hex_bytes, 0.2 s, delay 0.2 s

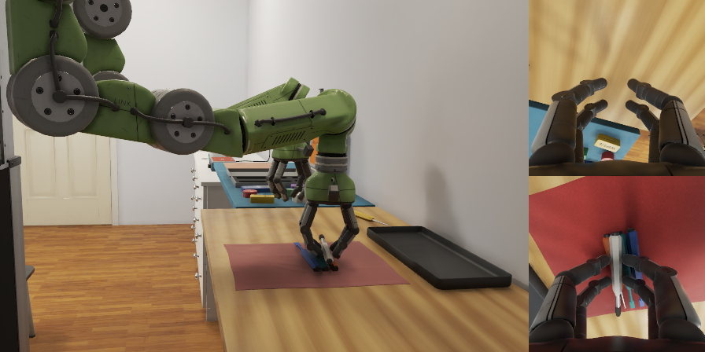R 126 282 904, -1 100 0, -100 -1 3, 16, tips 18 -17 146, 18 15 146, -18 15 146, -18 -16 146. L 72 249 1255, 1 100 0, -88 1 -47, 28, tips 18 22 146, 18 -22 146, -18 -22 146, -18 22 146. Base. Camera 312, 0 16 99, 100 -3 0

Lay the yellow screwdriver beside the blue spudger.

8007FB79C7FF8017F2D2A8007F080080080080080080F8018007EF801800800800800800800C6D800800800800800800800800800800800800800800800
